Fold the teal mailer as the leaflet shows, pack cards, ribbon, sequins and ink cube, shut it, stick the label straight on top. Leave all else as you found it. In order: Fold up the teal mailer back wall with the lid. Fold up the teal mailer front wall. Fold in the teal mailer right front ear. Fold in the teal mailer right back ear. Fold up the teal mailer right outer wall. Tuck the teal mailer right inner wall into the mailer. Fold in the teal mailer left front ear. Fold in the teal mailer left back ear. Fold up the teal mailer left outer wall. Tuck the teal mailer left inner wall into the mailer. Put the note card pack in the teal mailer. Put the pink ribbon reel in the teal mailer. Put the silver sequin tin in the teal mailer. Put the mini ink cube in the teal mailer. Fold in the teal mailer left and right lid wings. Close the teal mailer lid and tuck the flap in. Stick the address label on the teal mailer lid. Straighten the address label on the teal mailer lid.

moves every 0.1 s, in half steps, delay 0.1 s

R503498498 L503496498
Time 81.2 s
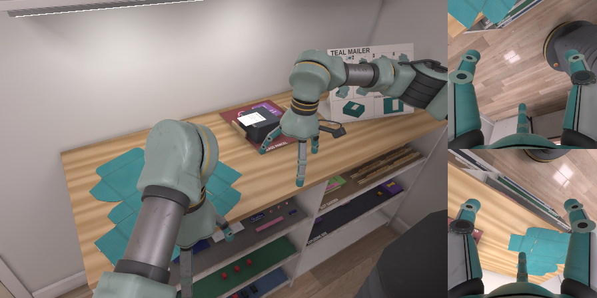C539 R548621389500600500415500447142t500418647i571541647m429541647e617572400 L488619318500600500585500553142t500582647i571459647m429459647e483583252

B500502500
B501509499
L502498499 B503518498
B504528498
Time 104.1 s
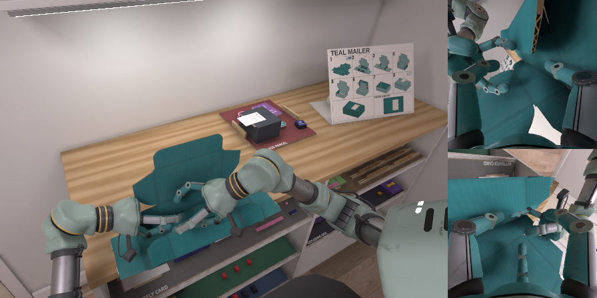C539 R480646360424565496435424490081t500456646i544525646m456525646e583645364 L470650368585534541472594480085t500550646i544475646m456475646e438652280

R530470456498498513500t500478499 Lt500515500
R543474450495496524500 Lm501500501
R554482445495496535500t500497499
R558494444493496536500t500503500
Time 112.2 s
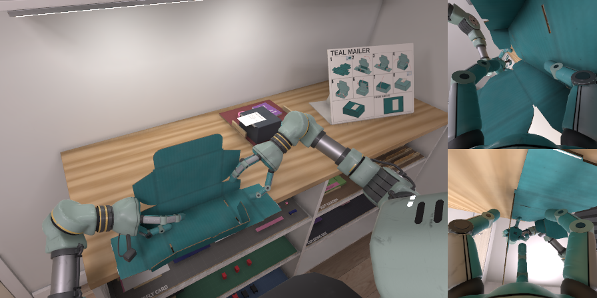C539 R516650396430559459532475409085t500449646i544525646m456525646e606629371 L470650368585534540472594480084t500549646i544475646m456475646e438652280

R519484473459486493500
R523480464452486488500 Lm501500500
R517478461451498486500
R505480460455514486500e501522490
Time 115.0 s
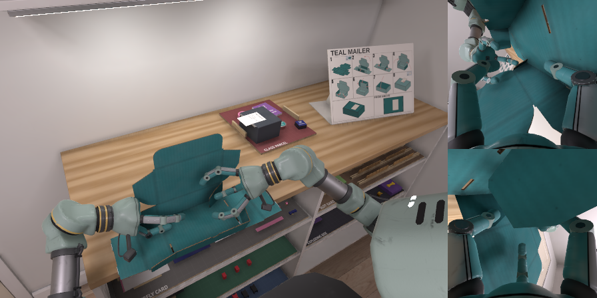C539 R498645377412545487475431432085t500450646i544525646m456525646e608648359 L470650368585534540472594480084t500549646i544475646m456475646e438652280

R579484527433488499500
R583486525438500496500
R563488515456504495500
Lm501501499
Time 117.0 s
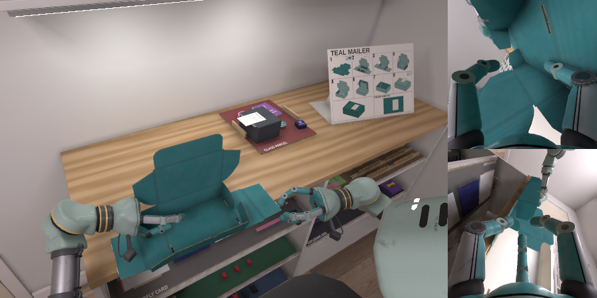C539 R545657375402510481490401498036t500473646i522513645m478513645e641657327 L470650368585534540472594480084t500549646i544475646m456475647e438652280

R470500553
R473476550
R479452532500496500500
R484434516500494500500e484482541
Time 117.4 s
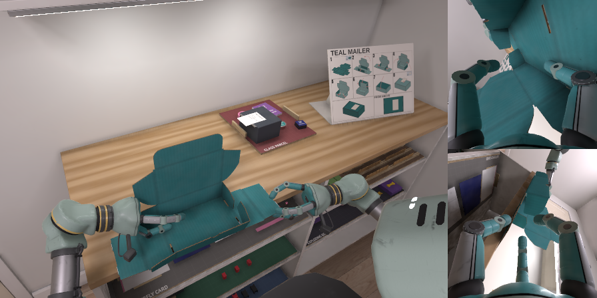C539 R541658382402510480490401498045t500469647i526515647m474515647e636657333 L470650368585534540472594479084t500549646i544475646m456475646e438652280

R482420505500488500500e483476544
R475416500500484500500
R462416501499478503500t500501500
R448420502498474505500
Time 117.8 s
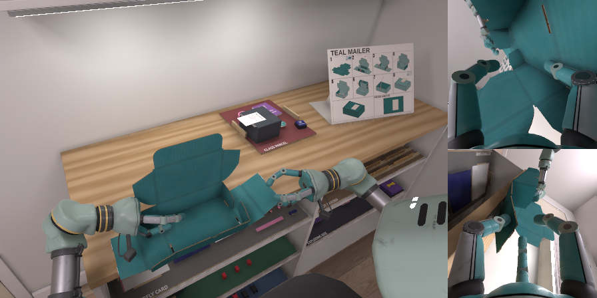C539 R538646384404510474490401498045t500469647i526515647m474515647e633654340 L470650368585534540472594479084t500549646i544475646m456475646e438652280

R436428500498472508500
R426436496496472509500
R421448490496478509500
R419460486496482509500 Lm501500500
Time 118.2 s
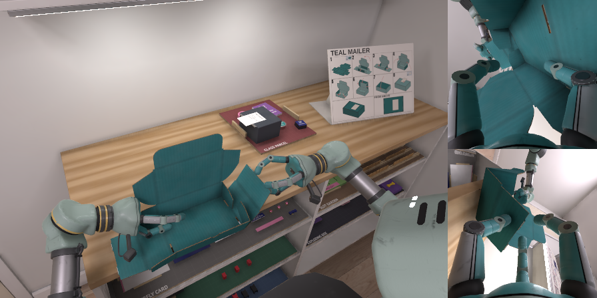C539 R529635383409506460495400498045t500469647i526515647m474515647e624650350 L470650368585534540472594479085t500549646i544475646m456475646e438652280

R419474483498490508500 Lm501500501
R424488483498494508500
R442510487 Lm502500501
R465530490
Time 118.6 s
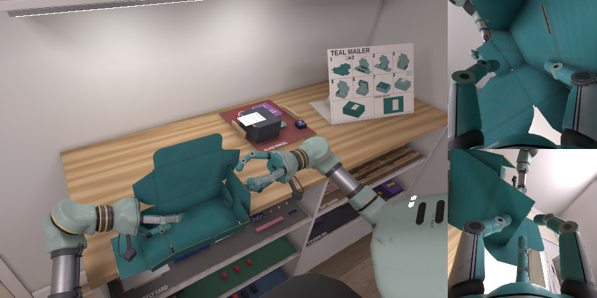C539 R517632381411501454499400500044t500470647i526515647m474515647e612651355 L470650368585534540472594479085t500549646i544475646m456475647e438652280

R486546496e483522487 Lm502500500
R502552499
R508550502 Lt500515499
R511546503t500497501
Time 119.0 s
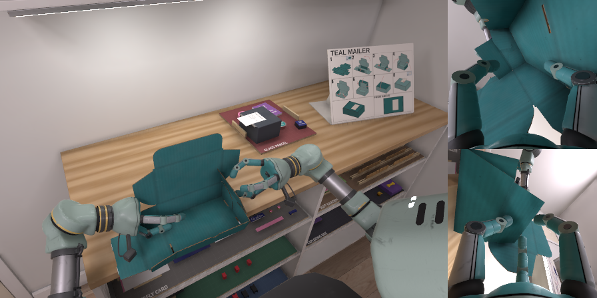C539 R514637381411500454500400500043t500473646i526515647m474515647e609654354 L470650368585534540472594480085t500549646i544475646m456475647e438652280

R508534502t500495501
Lm502500499
Rt500497501 Lt500515500
Rt500499500
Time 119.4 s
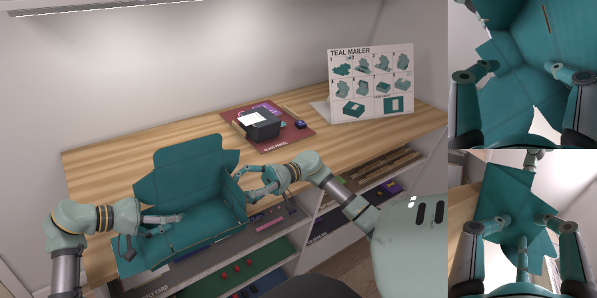C539 R515644381411500454500400500045t500469646i526515647m474515647e609655353 L470650368585534540472594479084t500549646i544475646m456475647e438652280

hold
Rt500501500
hold
R496496497506500490500 Lm502501500
R493494495511500478500
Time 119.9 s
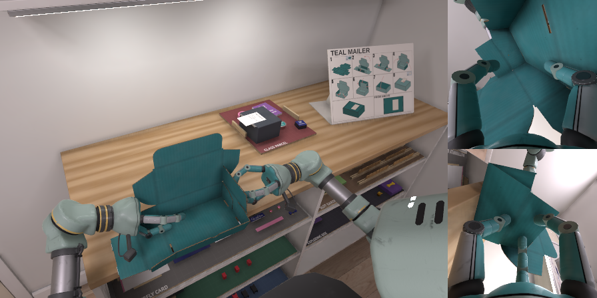C539 R516644381411500454500400500045t500469647i526515647m474515647e610655353 L470650368585534540472594479084t500549646i544475646m456475646e438652280

R489492492519500464500
R486492492524502452500
R483492491528502448500
R482494489530500444500
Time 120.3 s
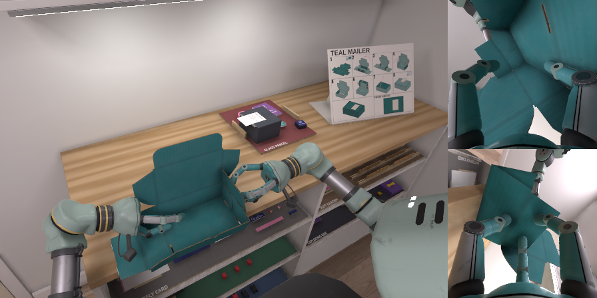C539 R514644381413517455485401492045t500470647i526516647m474516647e612650357 L470650368585534540472594479084t500549646i544475646m456475646e438652280

R482496489529500442500i500499500
R482498489529500442500
R482500489529500442500
R482502489531500441500m499499500
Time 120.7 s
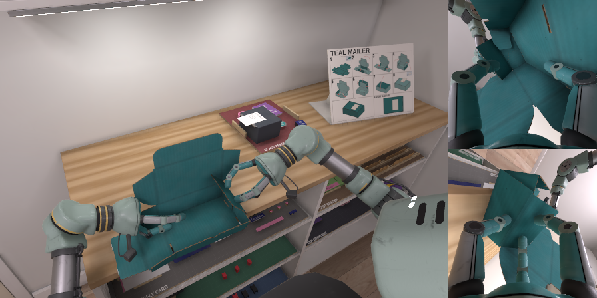C539 R512644380421545459460411479045t500470647i526516647m474516647e611638365 L470650368585534540472594480084t500549646i544475646m456475646e438652280

R482504489531500441500i501498500 Lt500515501m502500501
R483506491530500444500
R486506492525502451500m500499500
R490506494521502460500m500499500
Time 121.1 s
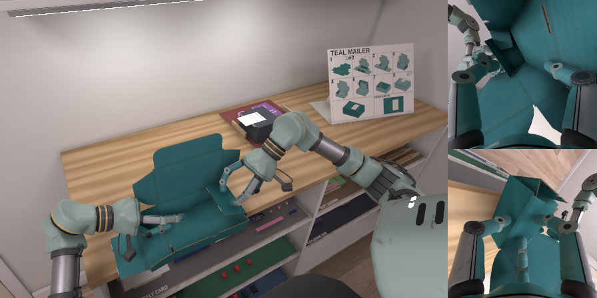C539 R510645378443576470432435465045t500470647i526515646m473515646e605625372 L470650368585534540472594480084t500549647i544475646m456475647e438652280

R493508495514500472500
Lt500515499m502501499
hold
R496510497501500497500
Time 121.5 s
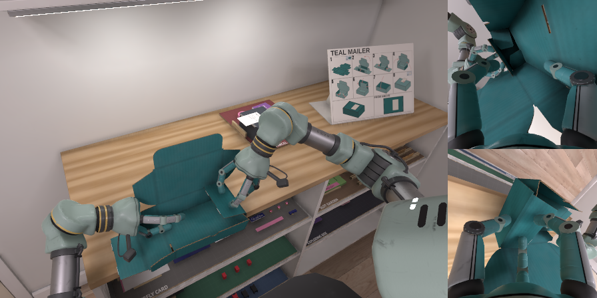C539 R509645378457588478422452460045t500470647i527515646m474516646e599617376 L470650368585534540472594480084t500549647i544475646m456475647e438652280

Ri500498502m499498501
hold
L500504500496500497500
L493494504494502497500t500515499
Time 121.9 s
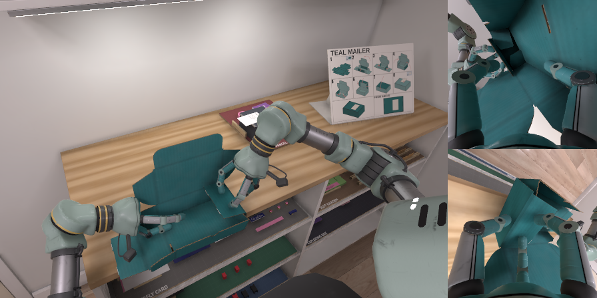C539 R509645378458588478422453460045t500470647i527515646m474515646e598617376 L470650368585534540472594480084t500549647i544475646m456475647e438652280

Ri500499501m498498501 L479484503493502495500
L456476495490502494500
L432476477493498495500t500510499i499501500m502501500
L409476457500494496500t500491500i488507499m511506499
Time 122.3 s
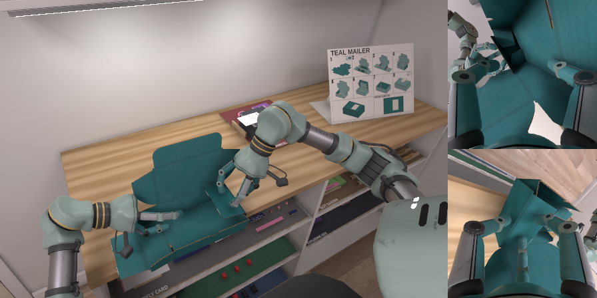C539 R509645378458588478422452460045t500470647i527515647m474515647e598617376 L468648368586534538473594477089t500557646i544475646m458475646e436649282

L400474441503492496500t500477499i478513496m521512496
L402474431498488492500t500471497i475515493m524514493e456494442
Rm497498500 L422470436480484486500t500501500i511494501m489494501
L457470448456476474500m478487503
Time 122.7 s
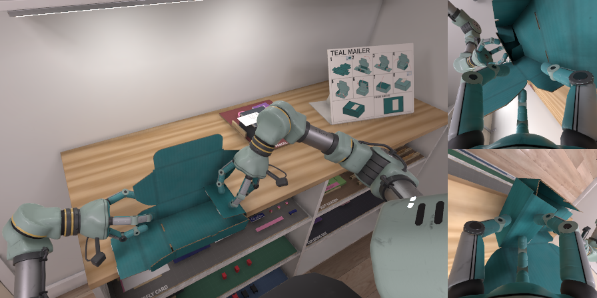C539 R509645378458588478422453460044t500470647i527515647m475515647e598617376 L453644361585532541476594475049t500539645i524486643m474485644e428646275

R498512497 L489466465434472464500t500513502m480488504
Ri500500501 L512466473418470457500m493496500
Rm497499501 L517466477415470456500
L518470479422472459500e514514504
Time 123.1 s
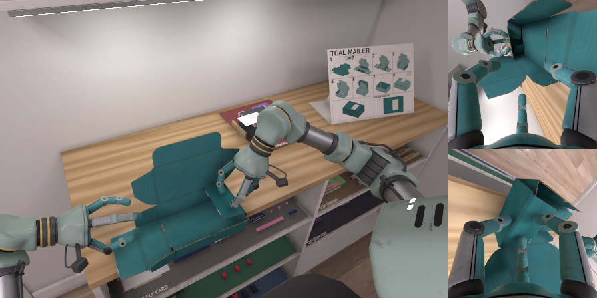C539 R509645378458588478422453460045t500470647i526515646m474515646e598617376 L448640354584531544497585447085t500550647i543476646m456474647e427648269

L517474481432474465500
L513480486448480472500
L510484490461486480500
Ri500500502
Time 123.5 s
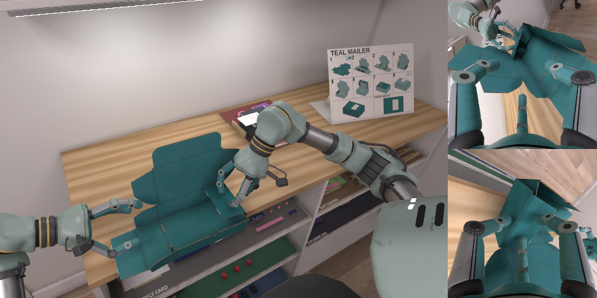C539 R509645378458588478422453460045t500470647i526515646m474515646e598617376 L451636351584531544521556420085t500550647i544475646m456475646e429650269

hold
hold
hold
Ri501501501
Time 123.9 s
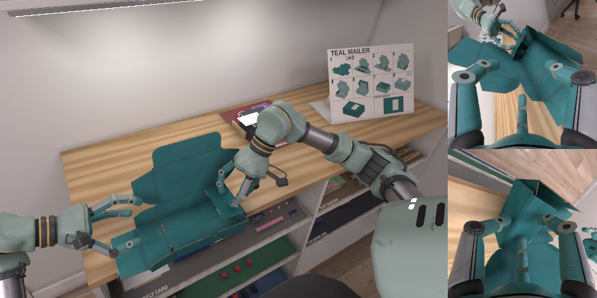C539 R509645378458588478422453460045t500470647i526515647m473515647e598617376 L452635350584531544526547416085t500550647i544475646m456475646e429650269

hold
hold
hold
L498500501
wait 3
Rm497498500
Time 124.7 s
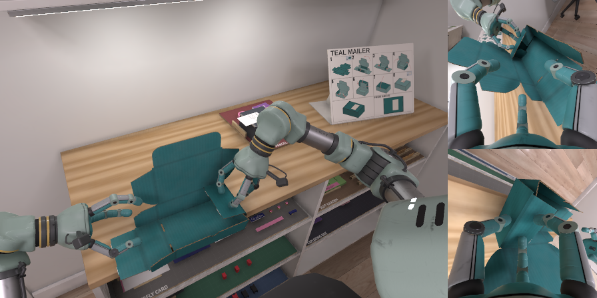C539 R509645378458588478422453460045t500470647i526515646m473515646e598617376 L451635351584531544526547416085t500550647i544475646m456475646e429650270

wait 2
Rm497498501 Lt500508501i507496501m493496501
Lt500527498i524486498m476486498
Lt500546488i537478491m463479491
Lt500545482i542476483m459476483
Lt500530484i530482483m470483483
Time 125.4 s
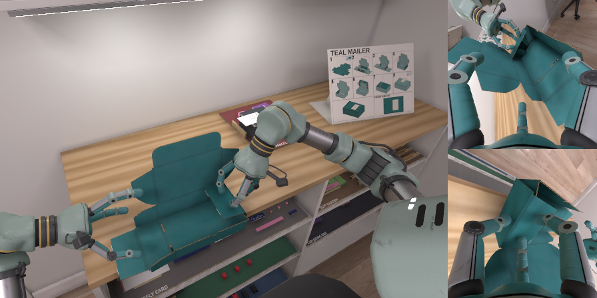C539 R509645378458588478422453460045t500470647i526515646m473515646e598617376 L451635351584531544526547416142t500587641i573458643m427458643e429650270

hold
Lt500510493
Lt500505494i502499498
Ri501501502
